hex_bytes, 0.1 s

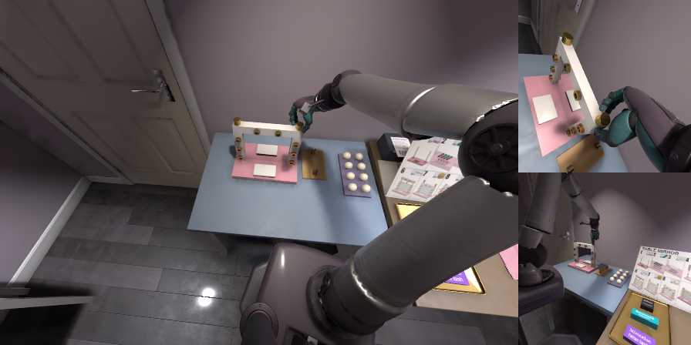R 146 486 504, 1 100 -1, -52 1 85, 34, tips 15 22 124, 24 71 125, 6 72 125, -9 40 62, -22 39 58. Base. Camera 745, 0 85 53, 100 0 0

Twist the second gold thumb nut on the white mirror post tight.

8008008007FF80C55AA5A800800800800800800800800800800800810800800800800800800
